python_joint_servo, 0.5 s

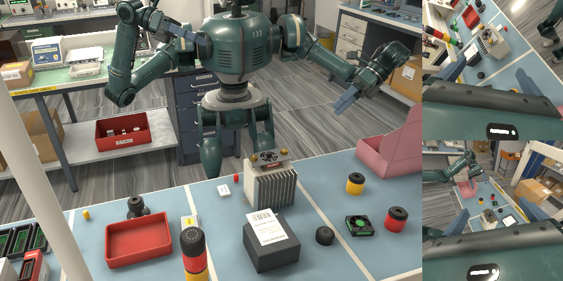R joints 65 46 -7 114 -76 86 -25, 415 -175 511, 40 85 -34, 89 -27 37, 110. L joints 52 43 -18 92 -82 99 -96, 498 222 297, 12 -73 -67, -68 43 -59, 110. Torso joints 406. Base. Camera 1288 -219 756, -83 6 -55, 11 99 -5
right.servo_j([1.138, 0.795, -0.119, 1.985, -1.328, 1.494, -0.431])
right.gripper.move(0.110)
left.servo_j([0.905, 0.749, -0.308, 1.613, -1.437, 1.733, -1.675])
left.gripper.move(0.110)
torso.move(0.406)
base.move(0.000, 0.000, 0.000)

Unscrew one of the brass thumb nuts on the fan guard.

right.servo_j([1.136, 0.795, -0.118, 1.985, -1.328, 1.494, -0.432])
left.servo_j([1.212, 0.547, -0.761, 1.491, -1.517, 1.774, -2.118])
